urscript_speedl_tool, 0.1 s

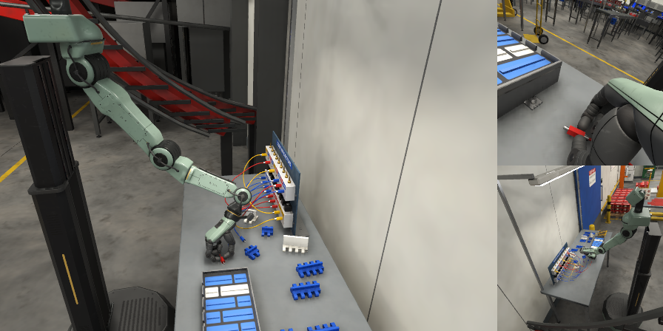R -97 885 1010, 12 95 -28, -92 0 -39, 1, tips 22 40 129, 24 68 131, 7 52 90, -13 48 80. Base. Camera 885, 0 43 90, 100 -1 0

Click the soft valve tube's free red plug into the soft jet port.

speedl(in_tool([0.000, 0.000, 0.000, 0.00, 0.00, 0.00]), a=5)
rq_move(255)
set_thumb([-0.001, 0.023, -0.007])
set_index([-0.003, -0.017, -0.006])
set_middle([0.001, -0.001, -0.022])
set_ring([0.000, 0.000, -0.021])
set_base([0.000, 0.000, 0.00])
